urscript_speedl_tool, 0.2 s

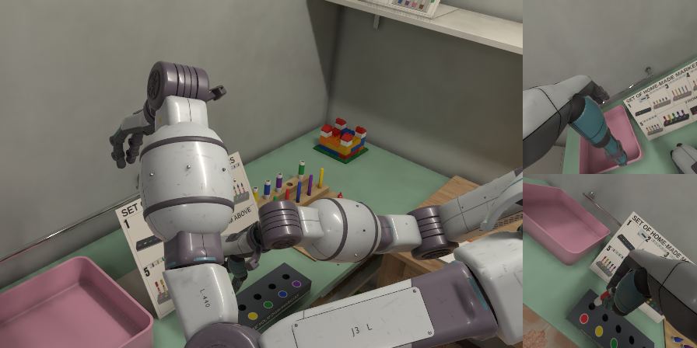R -33 894 912, 0 100 2, -84 -1 55, 5, tips 22 40 153, 24 75 155, 9 55 79. L -192 585 908, 0 100 0, 77 0 -64, 119, tips 22 14 152, 30 -130 154, 6 -130 154. Base. Camera 1050, 3 54 84, 100 -6 0

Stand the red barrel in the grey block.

speedl(in_tool([-0.004, -0.005, 0.100, -0.02, 0.01, 0.00]), a=5) # right
rq_move(255) # right
set_thumb([0.000, 0.000, 0.000]) # right
set_index([0.000, 0.000, 0.000]) # right
set_middle([0.000, 0.000, 0.000]) # right
speedl(in_tool([0.000, 0.000, 0.000, 0.00, 0.00, 0.00]), a=5) # left
rq_move(0) # left
set_thumb([0.000, 0.000, 0.000]) # left
set_index([0.000, 0.000, 0.000]) # left
set_middle([0.000, 0.000, 0.000]) # left
set_base([0.000, 0.000, 0.00])
